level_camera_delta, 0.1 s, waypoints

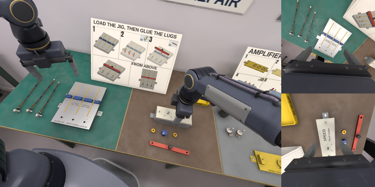R 195 494 242, 0 100 0, -18 0 -98, 76. L -267 372 316, 0 100 0, 97 0 26, 110. Base. Camera 575, 7 83 56, 100 -8 0

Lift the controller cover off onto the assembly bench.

R500519501500500500500 L500500499499501500500 B500499500
